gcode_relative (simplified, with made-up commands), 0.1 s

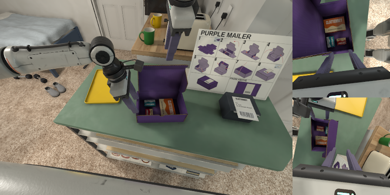R 551 -21 267, 26 4 -96, 95 16 26, 43. L 430 96 82, 4 -27 -96, -99 -16 0, 62. Base. Head 8 52. Camera 142 10 504, 61 8 -79, 13 -99 0

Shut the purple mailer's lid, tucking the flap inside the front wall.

T2 G91 G1 X0.0 Y0.0 Z0.0 A0.0 B0.0 C0.0 S62.0
